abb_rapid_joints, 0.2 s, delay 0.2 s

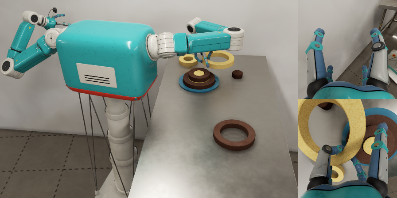R joints 56 74 -59 119 71 -95 -59, 412 -376 113, 10 -25 -96, -41 87 -27, 24, tips 0 -19 123, 84 0 118, 0 19 122, -75 0 122. L joints -25 52 63 140 -86 79 -73, 293 450 289, 79 -28 -55, -14 -95 29, 126, tips 0 73 123, 73 0 123, 0 -73 123, -73 0 123. Torso joints 497. Base. Camera -1159 -690 962, 75 33 -57, 35 -93 -7
T_ROB_R: MoveAbsJ [56.4,73.9,-58.9,118.5,71.5,-94.7,-58.6], vmax, fine, tool0;
T_ROB_R: g_MoveTo 24.2;
T_ROB_R: Set_thumb [0.0,-19.0,122.9];
T_ROB_R: Set_index [84.4,0.0,117.9];
T_ROB_R: Set_middle [0.0,18.5,122.3];
T_ROB_R: Set_ring [-74.7,0.0,121.9];
T_ROB_L: MoveAbsJ [-24.9,51.8,62.8,140.4,-85.6,78.8,-72.7], vmax, fine, tool0;
T_ROB_L: g_MoveTo 126.1;
T_ROB_L: Set_thumb [0.0,72.7,123.1];
T_ROB_L: Set_index [72.8,0.0,123.1];
T_ROB_L: Set_middle [0.0,-72.8,123.1];
T_ROB_L: Set_ring [-72.8,0.0,123.1];
Set_torso [496.6];
Set_base [0.0,0.0,0.0];

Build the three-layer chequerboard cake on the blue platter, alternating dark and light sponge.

T_ROB_R: MoveAbsJ [62.2,68.7,-62.3,132.6,76.9,-102.5,-32.8], vmax, fine, tool0;
T_ROB_R: g_MoveTo 9.6;
T_ROB_R: Set_thumb [0.0,-2.1,114.1];
T_ROB_R: Set_index [84.7,0.0,118.0];
T_ROB_R: Set_middle [0.0,-3.8,110.0];
T_ROB_R: Set_ring [-74.8,0.0,121.8];
T_ROB_L: MoveAbsJ [-24.8,51.8,62.9,140.4,-85.6,78.8,-72.7], vmax, fine, tool0;
